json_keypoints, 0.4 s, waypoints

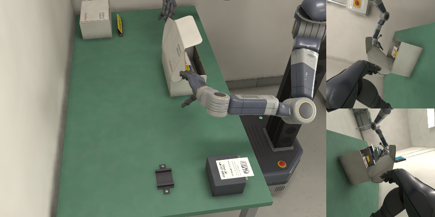R 542 -296 165, 50 48 -72, -29 88 38, 96, tips 15 -12 123, 21 106 124, 4 103 126, -13 107 122, -28 104 102. L 528 239 165, 52 -46 -72, 25 89 -39, 96, tips 15 12 123, 21 -103 125, 4 -102 126, -13 -107 122, -28 -104 102. Base. Camera 719 1130 1019, -8 -69 -72, -99 13 -1
{"right": {"points": [482.5, -353.7, 251.4, 559.0, -347.0, 142.4, 525.6, -245.3, 187.0], "thumb": [14.6, -12.4, 122.5], "index": [20.7, 105.7, 123.9], "middle": [3.7, 103.1, 125.5], "ring": [-12.5, 107.0, 121.5], "little": [-27.7, 104.3, 102.1]}, "left": {"points": [464.9, 293.7, 251.2, 542.1, 290.2, 142.6, 513.4, 187.2, 187.4], "thumb": [15.4, 12.4, 122.9], "index": [20.7, -103.4, 125.0], "middle": [3.6, -102.3, 126.0], "ring": [-12.9, -107.0, 121.9], "little": [-27.8, -104.3, 102.2]}, "base": [0.0, 0.0, 0.000]}

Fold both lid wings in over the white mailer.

{"right": {"points": [456.3, -331.1, 251.0, 532.7, -324.0, 142.0, 499.0, -222.4, 186.7], "thumb": [14.7, -11.6, 122.9], "index": [20.6, 105.8, 123.8], "middle": [4.5, 109.7, 125.1], "ring": [-12.5, 106.9, 121.6], "little": [-27.7, 104.0, 102.7]}, "left": {"points": [438.8, 269.8, 251.4, 515.9, 266.1, 142.7, 486.9, 163.1, 187.5], "thumb": [15.4, 12.0, 123.6], "index": [21.0, -105.3, 124.2], "middle": [4.5, -109.8, 124.4], "little": [-28.2, -104.5, 102.5]}, "base": [0.0, 0.1, 0.000]}
